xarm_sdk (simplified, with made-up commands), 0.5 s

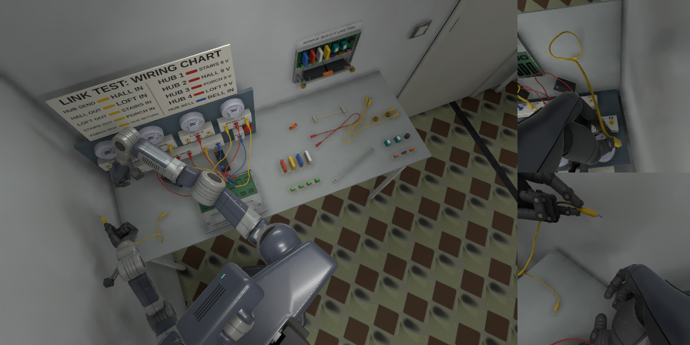R 663 -45 334, -15 -12 -98, 39 90 -17, 13, tips 17 27 106, 17 67 108, 7 44 74, -10 40 66, -21 39 60. L 589 122 359, 100 0 0, 0 27 96, 0, tips 15 -37 124, 17 -53 126, 6 -45 64, -10 -42 57, -22 -42 52. Base. Camera 20 -73 1474, 26 -25 -93, -75 -66 -3
right.set_servo_cartesian([663.5, -45.5, 334.0, -169.9, -5.2, 155.8])
right.set_gripper_position(119)
right.move_thumb(17.2, 27.0, 106.1)
right.move_index(17.2, 67.1, 107.9)
right.move_middle(6.5, 43.7, 73.8)
right.move_ring(-9.6, 40.4, 65.8)
right.move_little(-21.0, 38.8, 59.6)
left.set_servo_cartesian([589.3, 121.7, 358.7, 90.3, 15.5, 90.0])
left.set_gripper_position(0)
left.move_thumb(15.1, -36.8, 124.5)
left.move_index(17.0, -53.3, 126.0)
left.move_middle(6.4, -44.5, 63.5)
left.move_ring(-9.6, -41.7, 56.9)
left.move_little(-21.7, -41.6, 51.7)
base.move(0.0, 0.0, 0.0)

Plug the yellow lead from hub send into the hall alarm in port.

right.set_servo_cartesian([661.4, -59.5, 333.7, -170.3, -5.4, 155.9])
right.set_gripper_position(124)
right.move_thumb(17.2, 26.9, 106.1)
right.move_index(17.0, 66.9, 107.9)
right.move_middle(6.5, 43.7, 73.9)
right.move_little(-20.8, 38.7, 59.7)
left.set_servo_cartesian([587.5, 108.2, 360.9, 90.2, 14.8, 90.0])
left.move_thumb(16.0, -45.9, 121.6)
left.move_index(18.3, -43.7, 122.8)
left.move_middle(6.4, -44.6, 63.4)
left.move_ring(-9.7, -41.1, 57.2)
left.move_little(-21.1, -40.7, 52.4)
base.move(-0.7, 7.4, 1.1)
